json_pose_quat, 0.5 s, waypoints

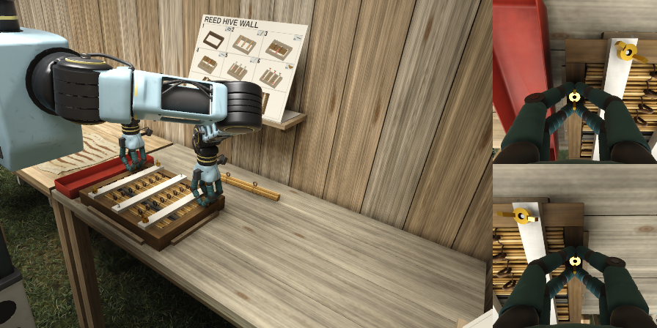R 446 -175 65, 0 0 -100, 1 -100 0, 0, tips 18 -6 130, 19 8 131, -19 7 130, -19 -8 131. L 440 178 64, 0 0 -100, 2 -100 0, 0, tips 19 7 131, 19 -8 131, -19 -8 130, -19 7 130. Base. Camera -219 -768 633, 74 50 -44, 59 -81 7
{"right": {"position": [0.446, -0.175, 0.065], "rotation": [0.001, -1.000, -0.007, 0.000], "gripper": 0.000, "thumb": [0.018, -0.006, 0.130], "index": [0.019, 0.008, 0.131], "middle": [-0.019, 0.007, 0.130], "ring": [-0.019, -0.008, 0.131]}, "left": {"position": [0.440, 0.178, 0.064], "rotation": [0.000, 1.000, 0.010, -0.002], "gripper": 0.000, "thumb": [0.019, 0.007, 0.131], "index": [0.019, -0.008, 0.131], "middle": [-0.019, -0.008, 0.130], "ring": [-0.019, 0.007, 0.130]}, "base": [0.000, 0.000, 0.000]}

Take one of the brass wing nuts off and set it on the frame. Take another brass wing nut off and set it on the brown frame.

{"right": {"gripper": 0.008, "thumb": [0.018, -0.013, 0.131], "index": [0.019, 0.015, 0.131], "middle": [-0.019, 0.013, 0.130], "ring": [-0.019, -0.014, 0.131]}, "left": {"gripper": 0.008, "thumb": [0.019, 0.013, 0.131], "index": [0.019, -0.014, 0.131], "middle": [-0.019, -0.014, 0.131], "ring": [-0.019, 0.014, 0.131]}}
